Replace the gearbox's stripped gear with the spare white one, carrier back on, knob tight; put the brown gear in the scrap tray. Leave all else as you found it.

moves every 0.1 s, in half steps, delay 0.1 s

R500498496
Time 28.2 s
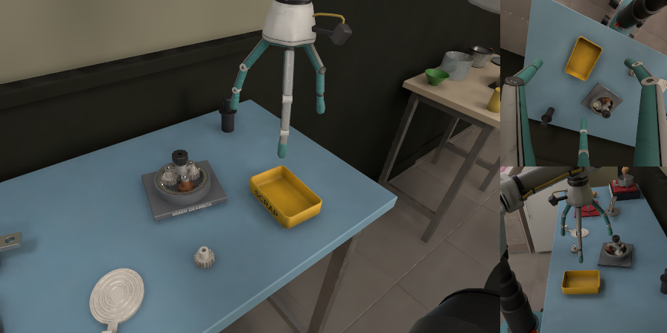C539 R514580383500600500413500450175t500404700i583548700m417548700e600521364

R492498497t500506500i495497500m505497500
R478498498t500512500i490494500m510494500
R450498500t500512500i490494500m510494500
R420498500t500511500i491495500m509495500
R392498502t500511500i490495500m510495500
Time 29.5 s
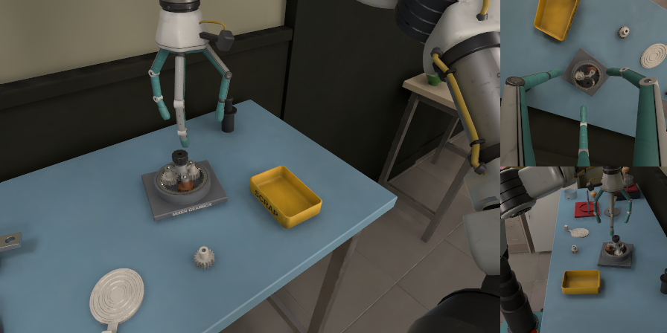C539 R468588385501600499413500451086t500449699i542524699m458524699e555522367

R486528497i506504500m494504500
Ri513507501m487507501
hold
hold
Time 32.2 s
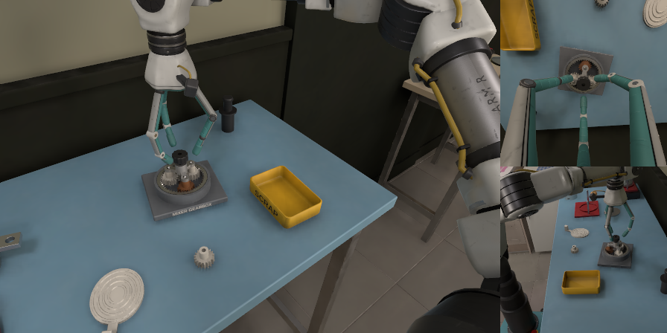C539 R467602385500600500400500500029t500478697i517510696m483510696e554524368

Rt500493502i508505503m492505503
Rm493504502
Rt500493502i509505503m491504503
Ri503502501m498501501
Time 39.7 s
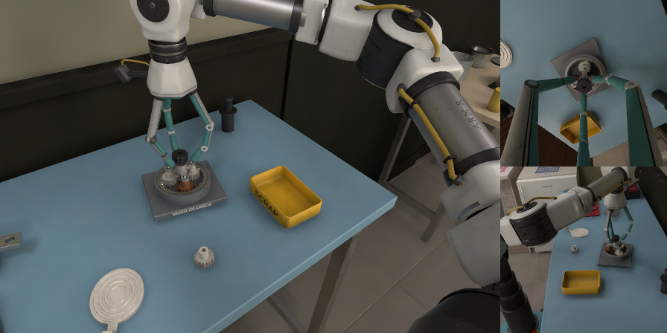C539 R467604385500600500576500565039t500474700i522513700m477513700e554542376

R498498496500648500500e506486496
R500498498500648500500
R500496496500648500500
R500498498500648500500
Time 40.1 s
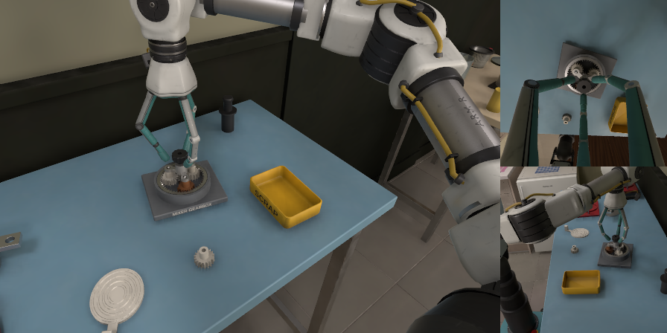C539 R466604385500600500599500487039t500474700i522513700m477513700e555539375

R500496496500648500500e502482494
R500498496500648500500
R500498496500648500500
R498498496500648500500
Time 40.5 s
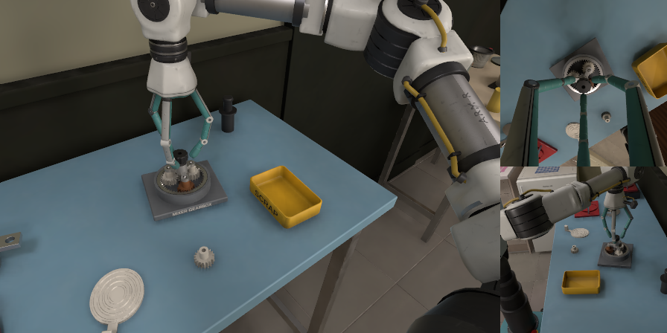C539 R466604385499600500566500425039t500474700i522513700m477513700e555536374

R500498498500648498500e497478490
R498498496500648498500
R500496498500648500500
R500498496500648500500
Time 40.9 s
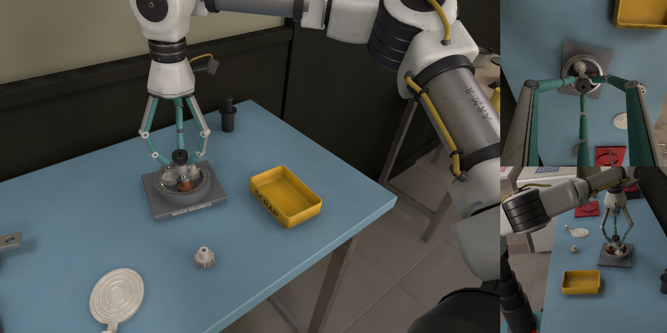C539 R466604385500600500478500402039t500474700i522513700m477513700e555532372

R500498498500648500500
R500498496500648500500
R500498496500648500500e497474486
R498496496500644500500
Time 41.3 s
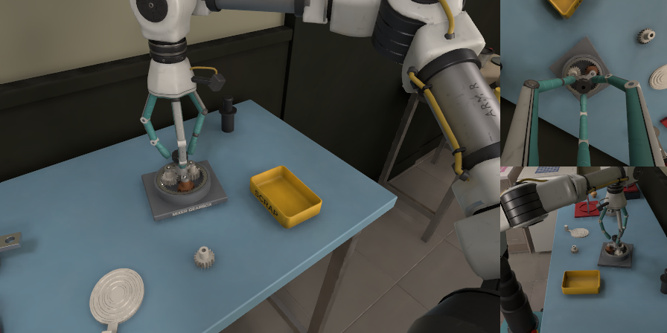C539 R467604385500600500413500450039t500474700i522513700m477513700e555528370

R500496498500628500500
R498498498500602500500t500503500i497498500m503498500
R500498498500568500500t500505500i495497500m505497500
Rt500505500m505497500
